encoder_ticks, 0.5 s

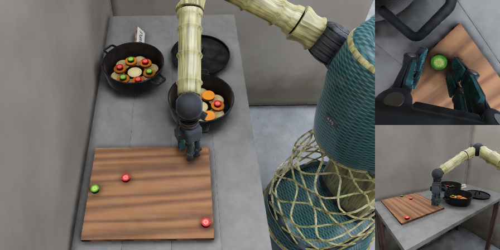R joints 121 43 50 119 -78 -65 58, 643 -177 839, 0 0 -100, -12 99 0, 48. Torso joints 539. Base. Camera 993 575 1993, -26 -57 -78, -91 42 0
3421,2539,2617,3397,1163,1312,2710,48,539,0,0,2048

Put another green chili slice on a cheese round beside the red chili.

3421,2540,2616,3398,1162,1313,2711,29,539,0,0,2048
